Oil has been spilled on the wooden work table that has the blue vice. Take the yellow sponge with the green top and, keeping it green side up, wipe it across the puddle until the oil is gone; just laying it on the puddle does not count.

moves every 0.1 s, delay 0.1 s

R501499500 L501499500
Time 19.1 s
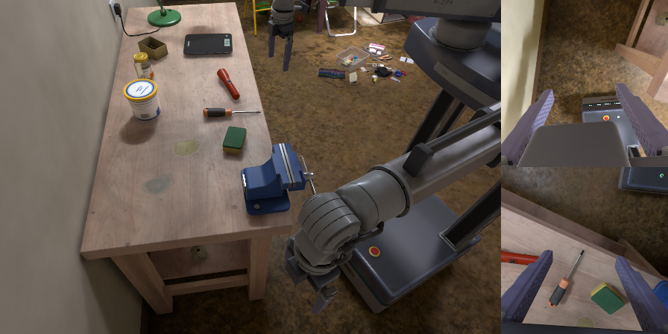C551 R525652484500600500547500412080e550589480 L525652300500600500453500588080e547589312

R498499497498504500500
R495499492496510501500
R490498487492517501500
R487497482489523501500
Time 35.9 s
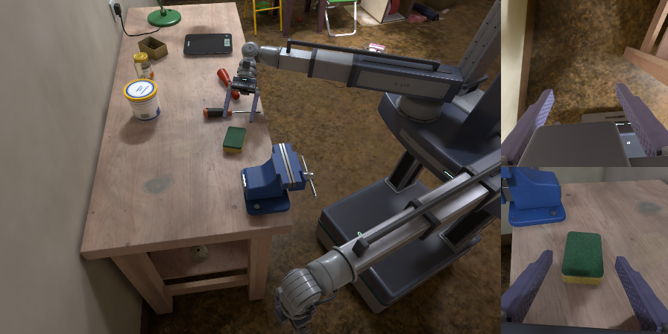C551 R492684449482547413402500521080e527654496 L525717300500600500453500588080e547654312

hold
hold
hold
hold
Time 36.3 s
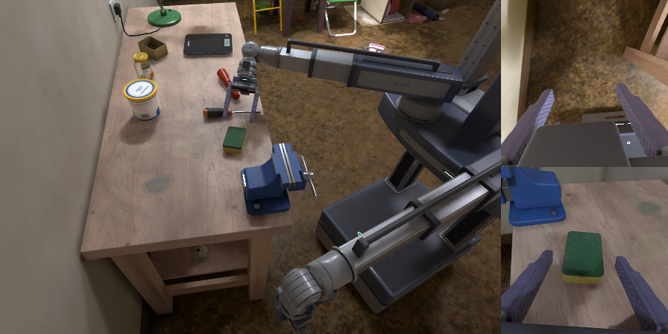C551 R492684449482547414402500521080e527654496 L525717300500600500453500588080e547654312

hold
hold
hold
hold
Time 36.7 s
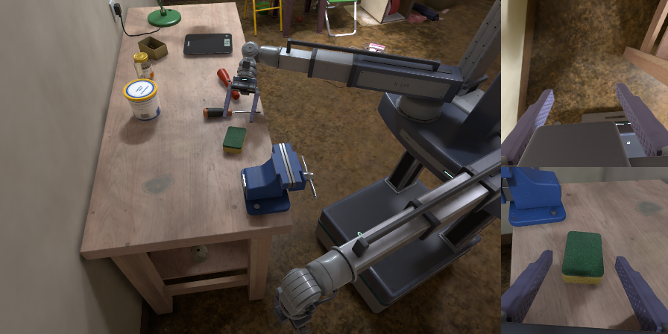C551 R492684449482547414402500521080e527654496 L525717300500600500453500588080e547654312

hold
hold
hold
hold
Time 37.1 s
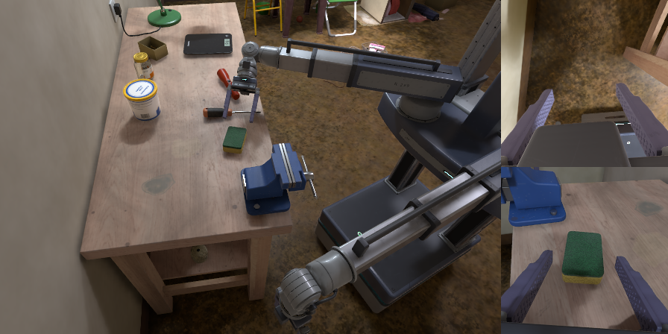C551 R492684449482547414402500521080e527654496 L525717300500600500453500588080e547654312

hold
hold
hold
hold
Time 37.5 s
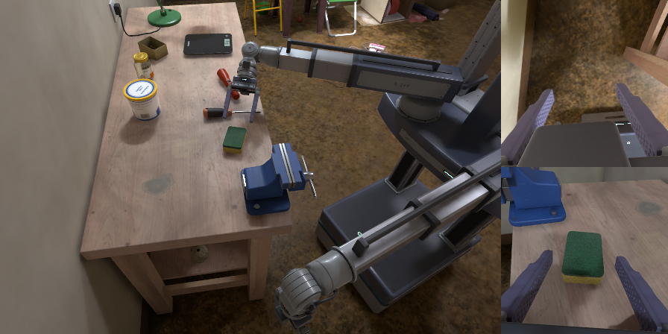C551 R492684449482547414402500521080e527654496 L525717300500600500453500588080e547654312

done
